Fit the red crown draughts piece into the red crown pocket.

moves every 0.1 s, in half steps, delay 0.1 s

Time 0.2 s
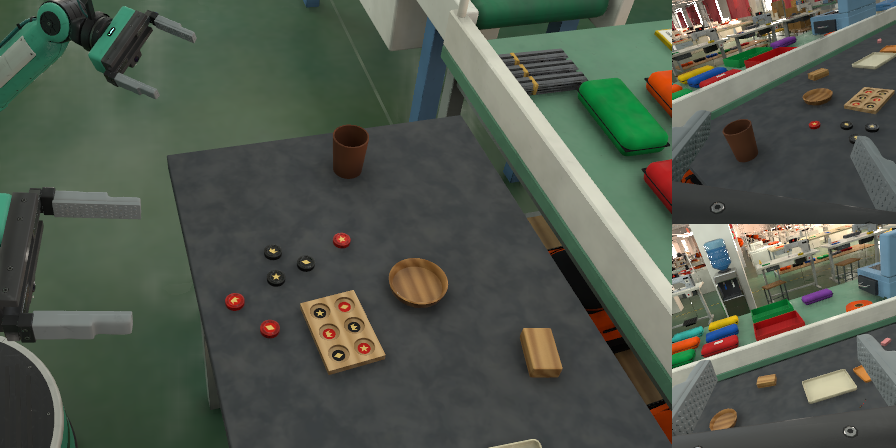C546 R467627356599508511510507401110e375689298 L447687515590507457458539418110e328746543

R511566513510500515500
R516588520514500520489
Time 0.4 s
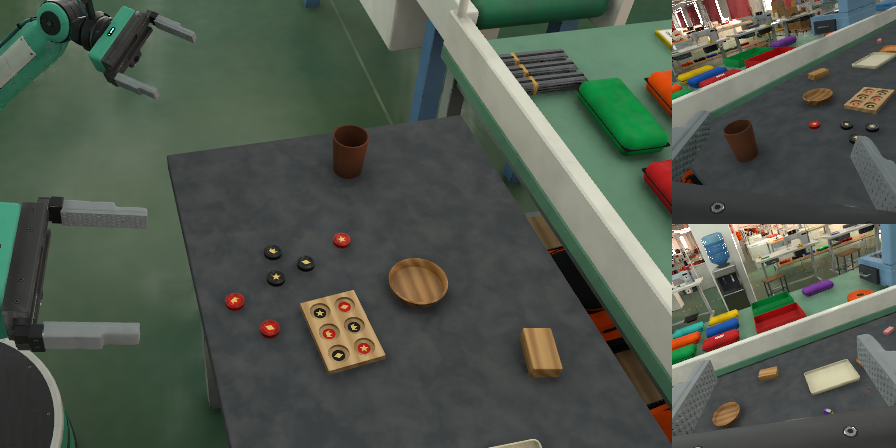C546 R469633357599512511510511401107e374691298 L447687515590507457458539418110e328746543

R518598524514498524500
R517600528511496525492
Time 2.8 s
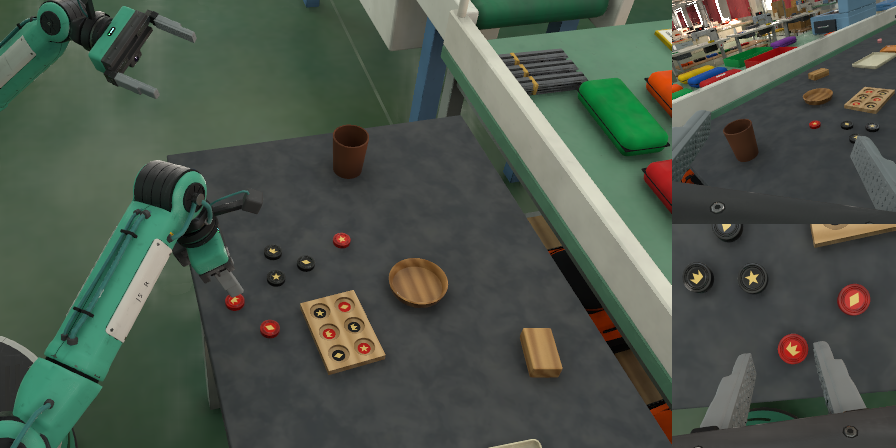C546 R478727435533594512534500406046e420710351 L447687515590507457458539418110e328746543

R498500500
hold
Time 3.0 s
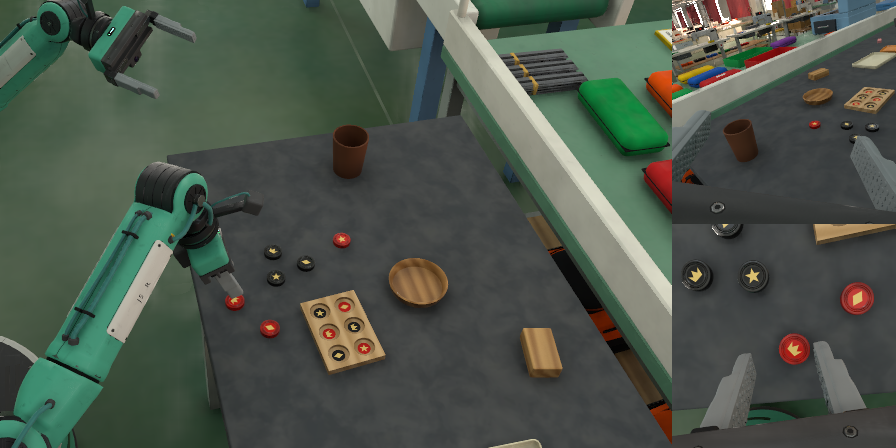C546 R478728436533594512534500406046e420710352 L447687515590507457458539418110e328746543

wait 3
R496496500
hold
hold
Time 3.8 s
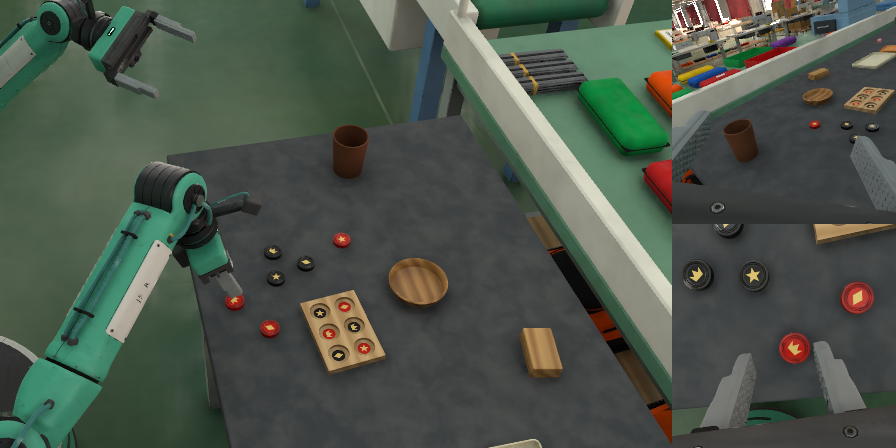C546 R478728436533594512534500406046e420710352 L447687515590507457458539418110e328746543

R509524495
R509530495
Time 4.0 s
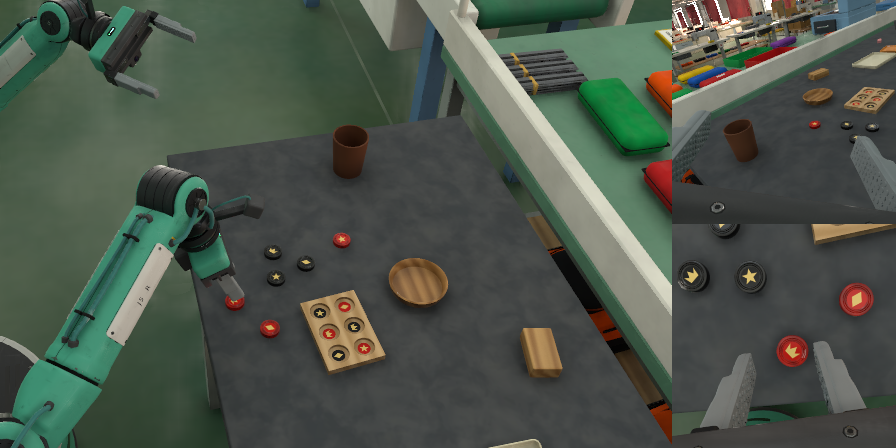C546 R479729435533594512534500406046e420711351 L447687515590507457458539418110e328746543

R507530495
R504526498
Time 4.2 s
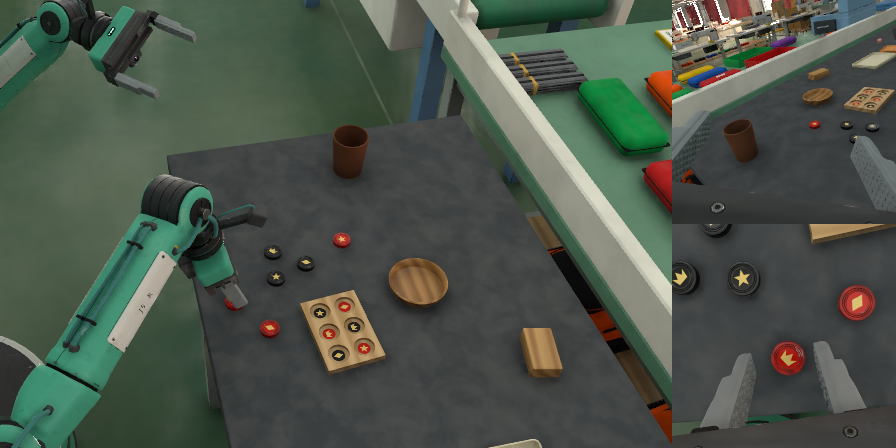C546 R480733435533594512534500406046e419711351 L447687515590507457458539418110e328746543

R500520500
R498512500
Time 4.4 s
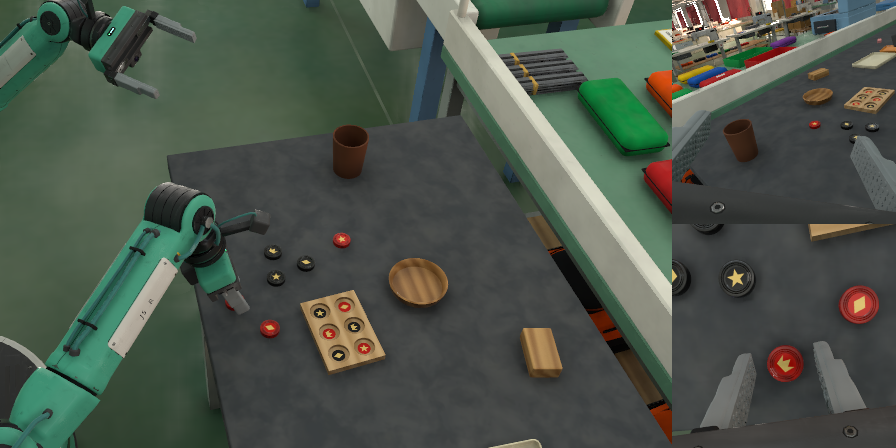C546 R481737434533594512534500406046e418712350 L447687515590507457458539418110e328746543

R498506500
hold
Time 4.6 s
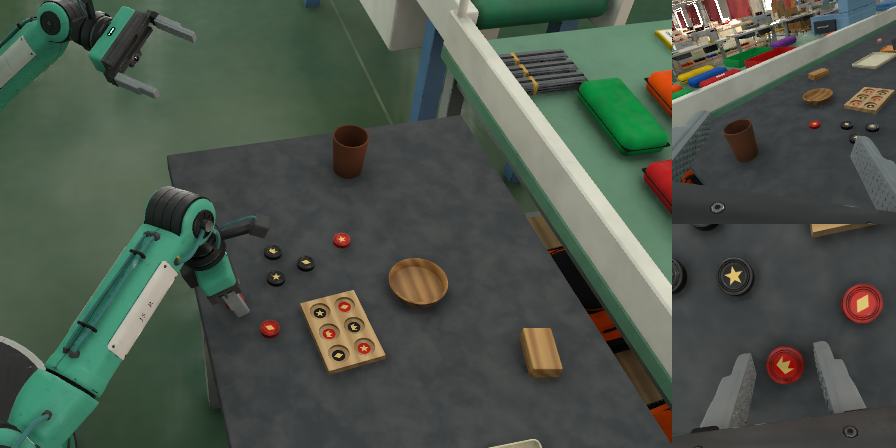C546 R480738434533594512534500406046e417713350 L447687515590507457458539418110e328746543

hold
R498496500500500500460
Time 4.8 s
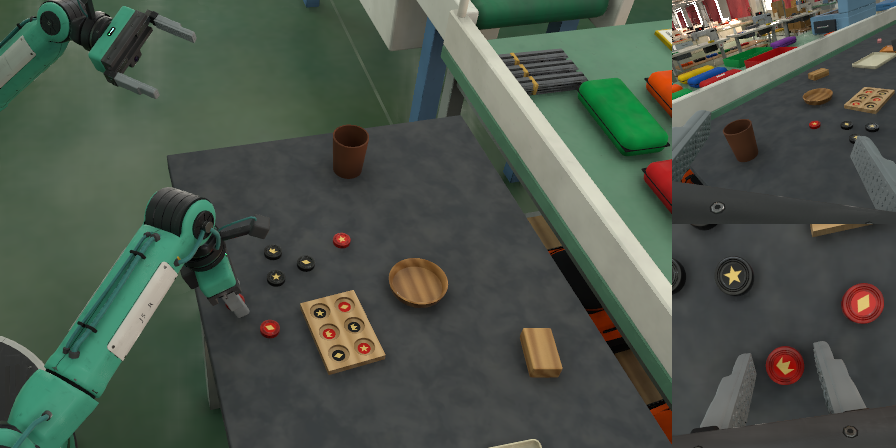C546 R480738434533594512534500406046e417713350 L447687515590507457458539418110e328746543

R498498500500500500460
R500498500500500500460
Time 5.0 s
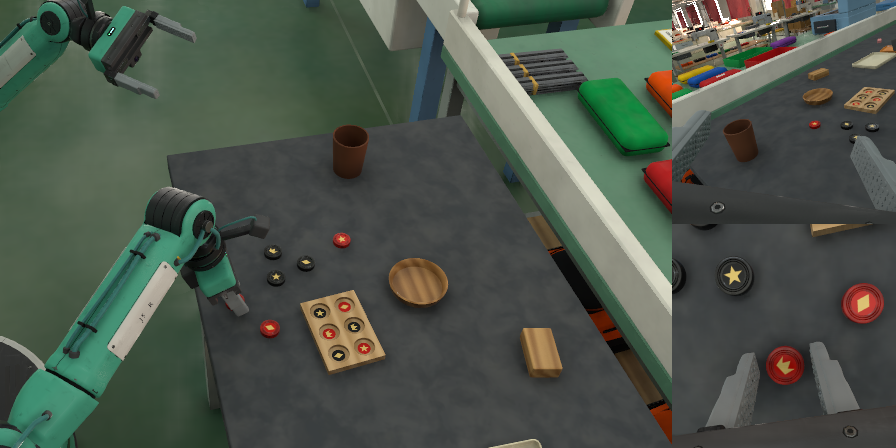C546 R480738434533594512534500406040e417713350 L447687515590507457458539418110e328746543

hold
R498498500
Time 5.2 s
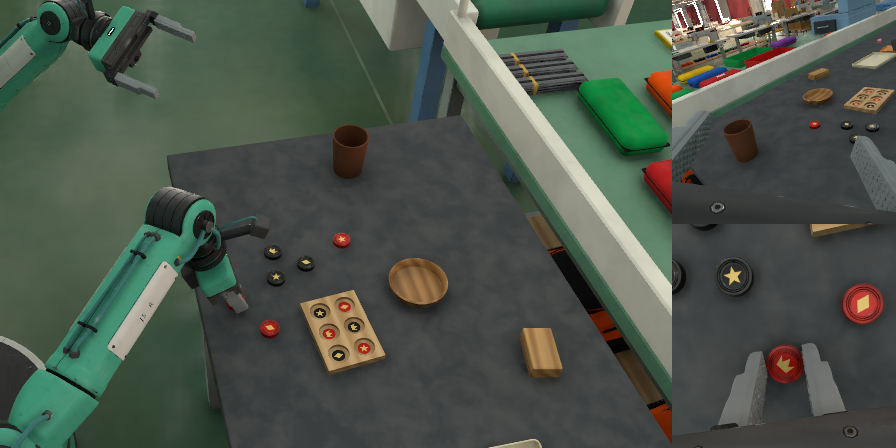C546 R481738434532594512534500406028e417713350 L447687515590507457458539418110e328746543

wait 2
R500484498500502500500
R506468497500506500500
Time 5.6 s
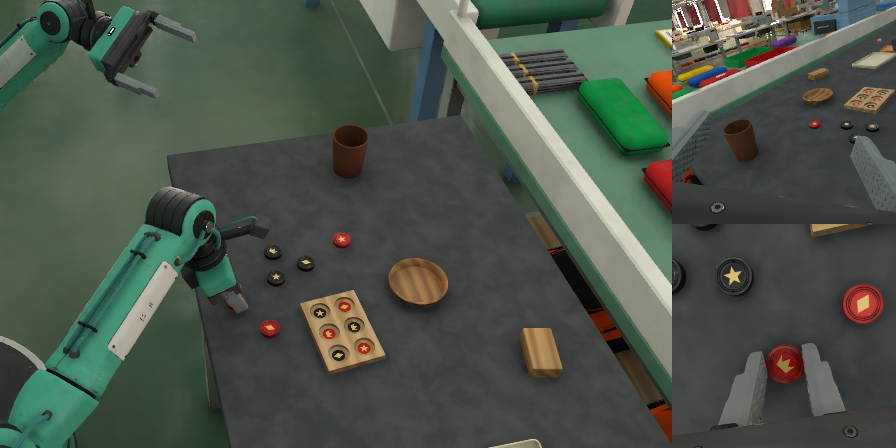C546 R481738434532594512534500406028e417713350 L447687515590507457458539418110e328746543

R519456490500508500500
R534454483500506500500
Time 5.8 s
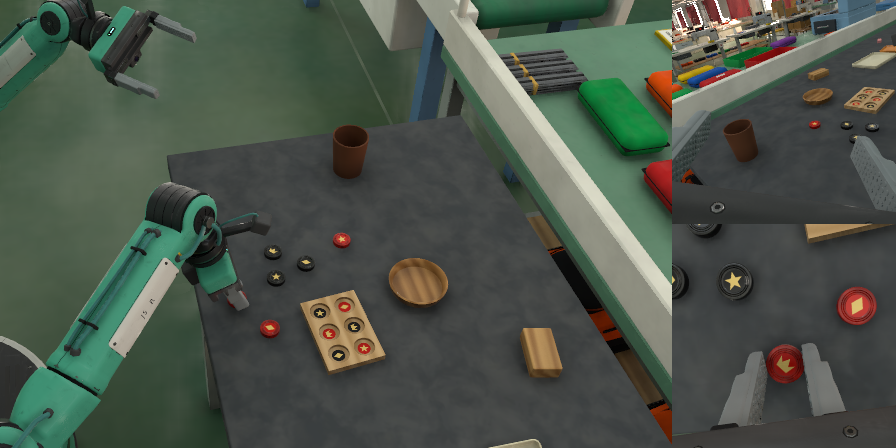C546 R481735434533594511532500405028e418712351 L447687515590507457458539418110e328746543

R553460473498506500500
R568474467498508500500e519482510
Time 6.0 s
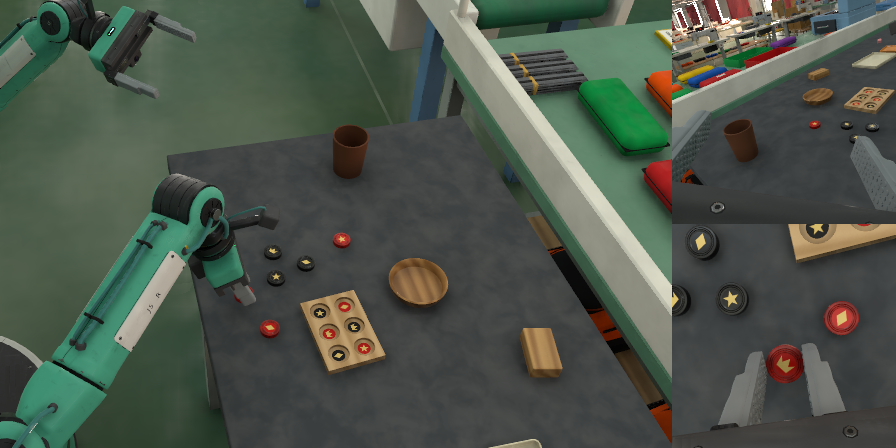C546 R485730432533594511530501404028e421709351 L447687515590507457458539418110e328746543

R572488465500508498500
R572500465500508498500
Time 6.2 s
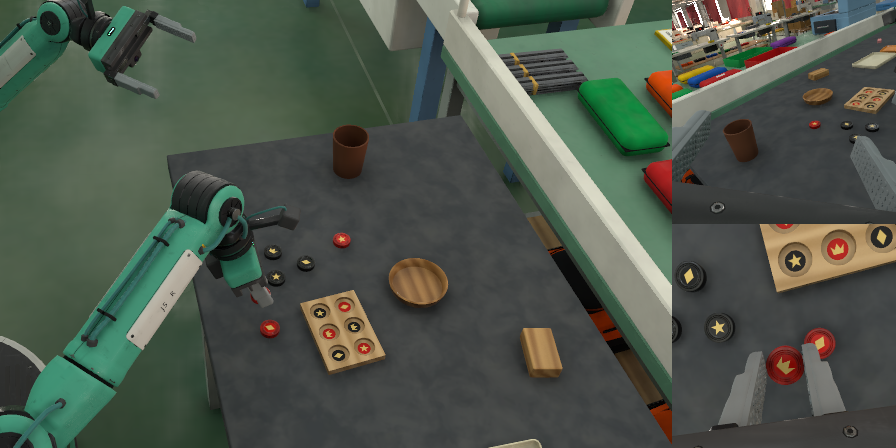C546 R493727428533594509527500404029e423707352 L447687515590507457458539418110e328746543

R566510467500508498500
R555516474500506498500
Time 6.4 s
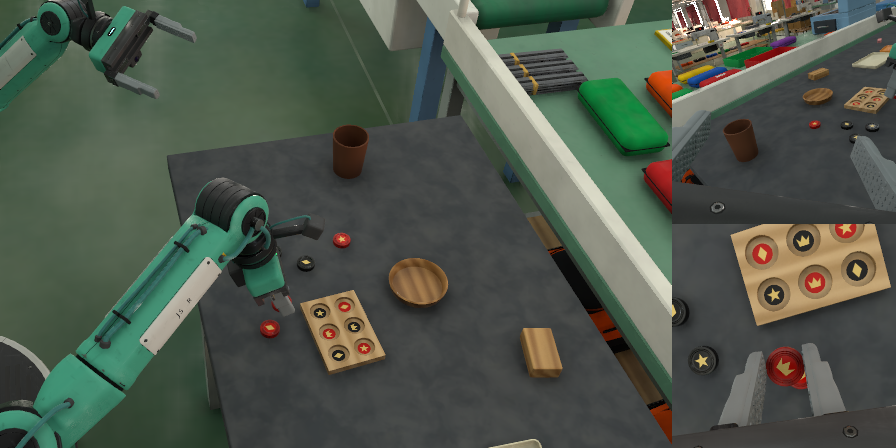C546 R501727424533594508524500403029e424705353 L447687515590507457458539418110e329746543

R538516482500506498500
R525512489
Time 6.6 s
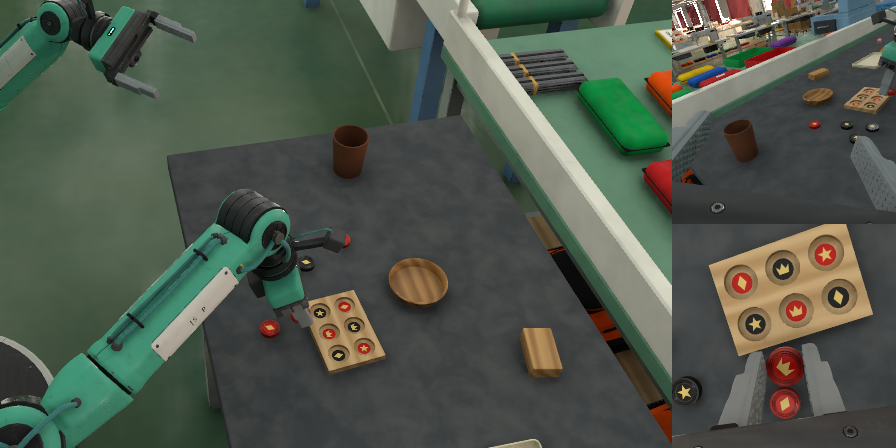C546 R507729421534594508521500402029e425704354 L447687515590507457458539418110e328746543

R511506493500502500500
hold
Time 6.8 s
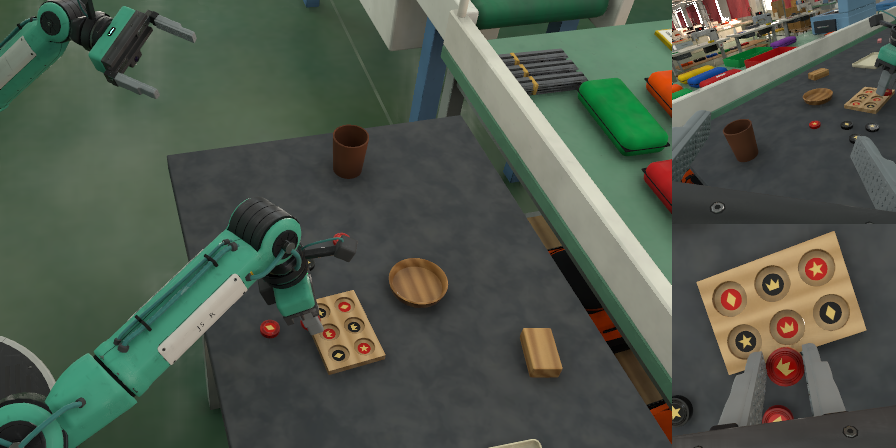C546 R511731420534594507520500402029e426704354 L447687515590507457458539418110e328746543

R498498500
hold
R500500500
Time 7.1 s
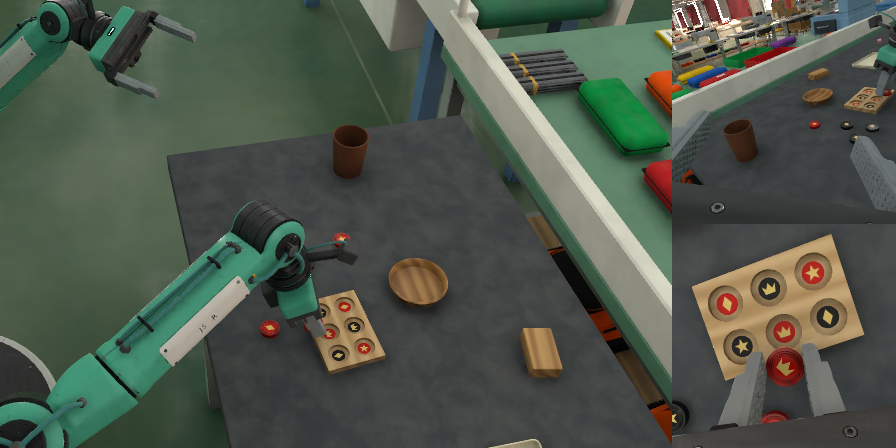C546 R511731419534594507519500402029e426704354 L447687515590507457458539418110e328746543

R512506501
R524512504
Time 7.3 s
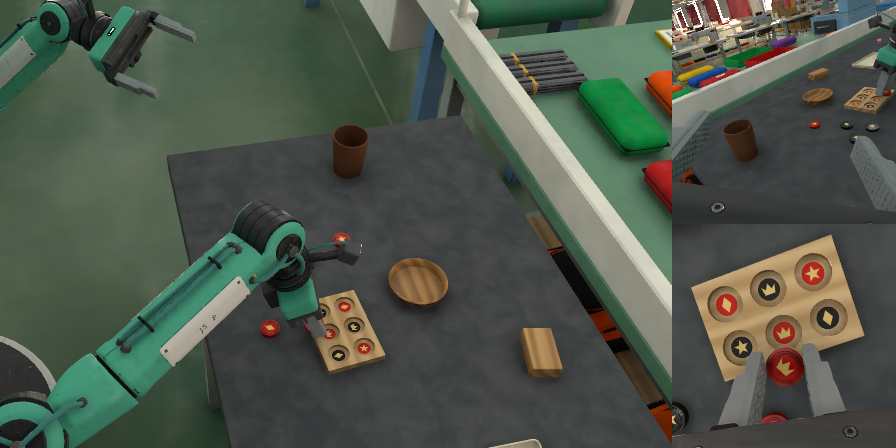C546 R512732419534594507519500402029e426704354 L447687515590507457458539418110e328746543

R524514504
R520512504
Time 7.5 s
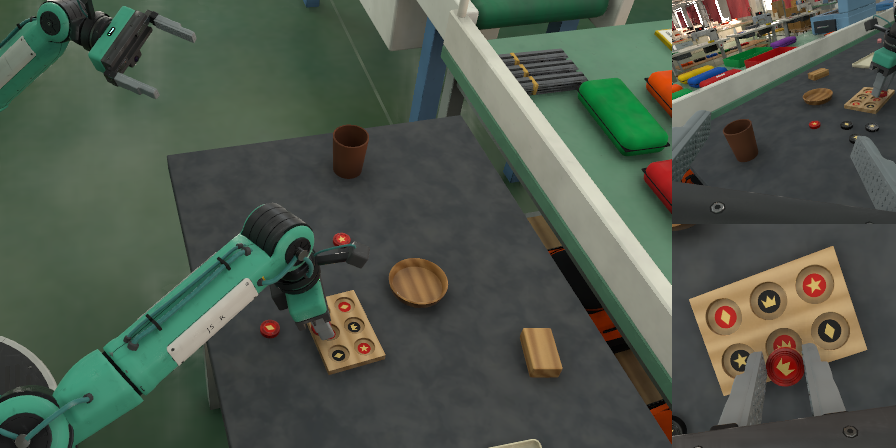C546 R515733420533594507519500402029e427703356 L447687515590507457458539418110e328746543

R512508501
R504506500
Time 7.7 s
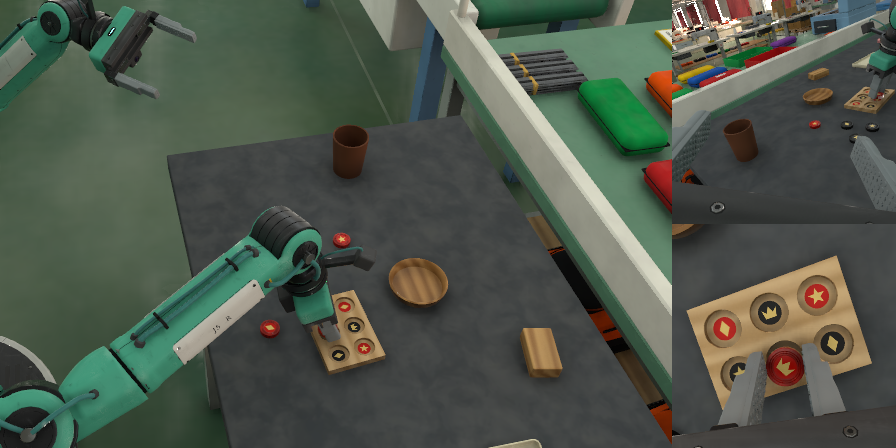C546 R517735420534594507519500402029e427703358 L447687515590507457458539418110e328746543

R500504500
R498504500
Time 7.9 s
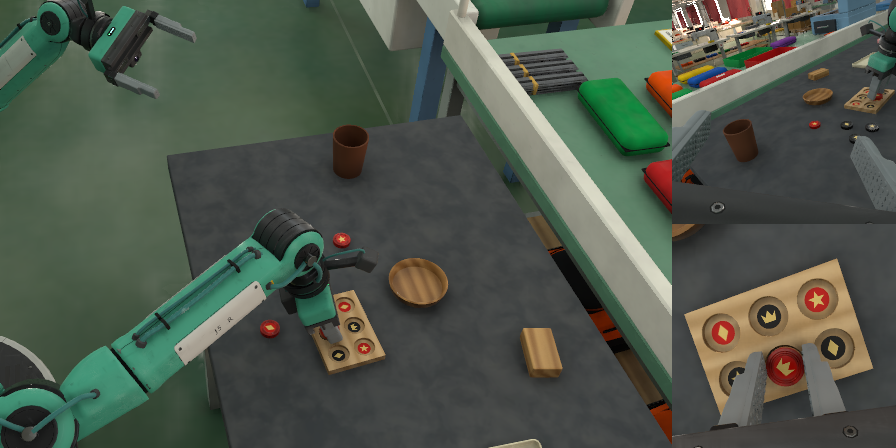C546 R517735420534594507519500402029e428703358 L447687515590507457458539418110e328746543

hold
hold
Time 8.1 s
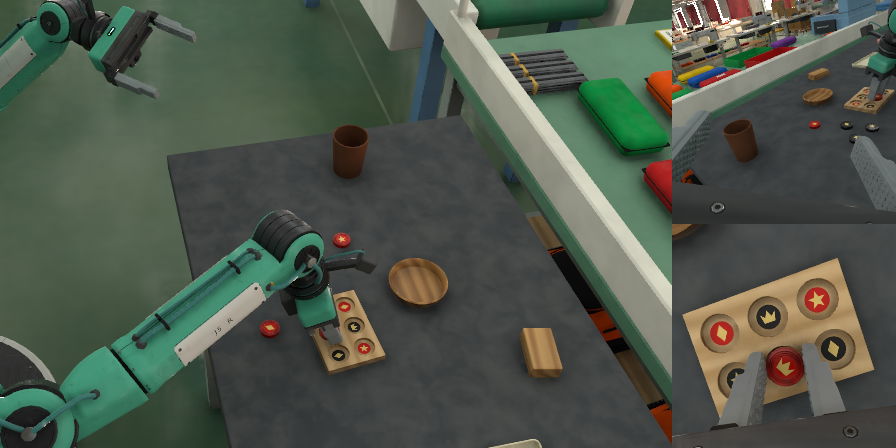C546 R517736420534594507519500402029e427704359 L447687515590507457458539418110e328746543

hold
R498498500500500500518
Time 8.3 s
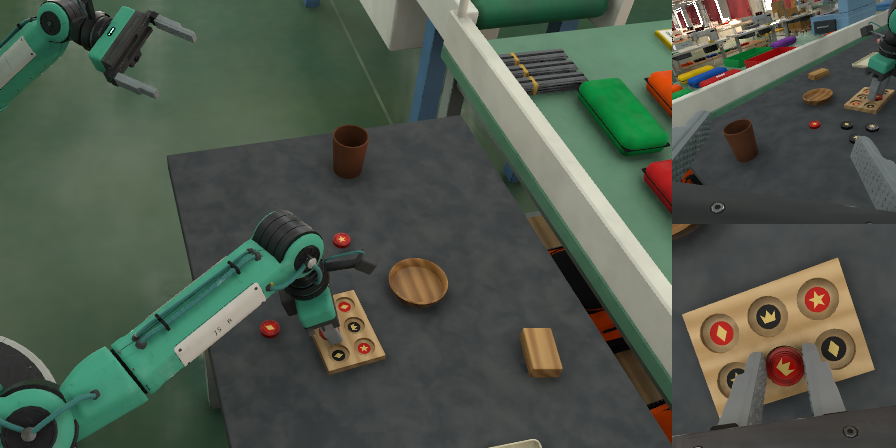C546 R517736420534594507519500402029e427704359 L447687515590507457458539418110e328746543

hold
hold
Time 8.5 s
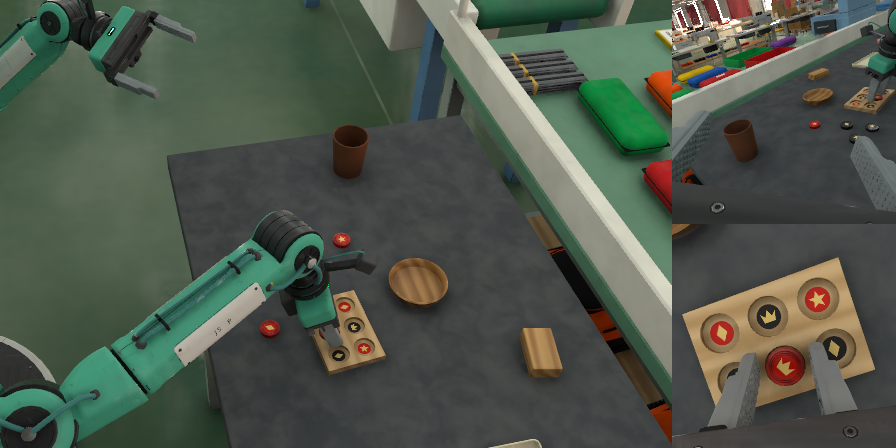C546 R517736420534594507520500402047e427704359 L447687515590507457458539418110e328746543

hold
R498488502
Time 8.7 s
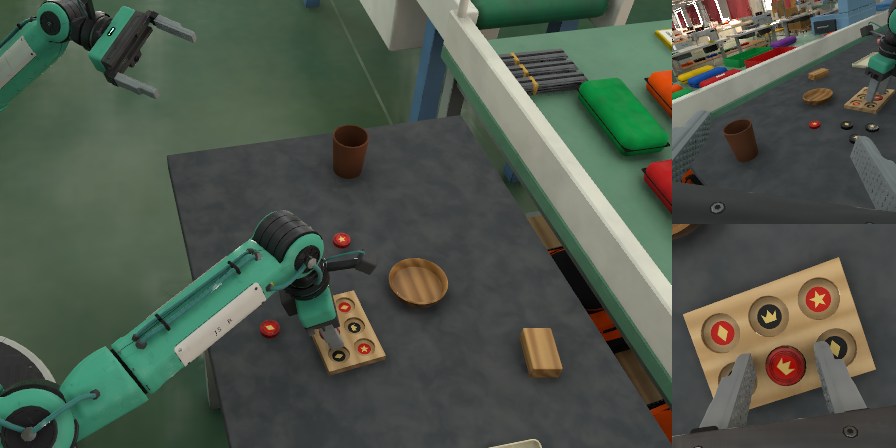C546 R517736420534594507520500402047e427704359 L447687515590507457458539418110e328746543

R498472502
R492446499
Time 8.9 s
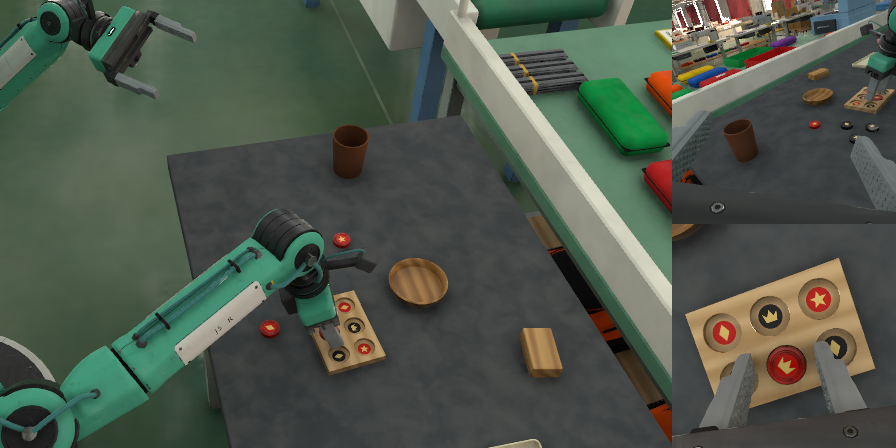C546 R517735420534594507520500402047e428703359 L447687515590507457458539418110e328746543

R484418496
R479414494
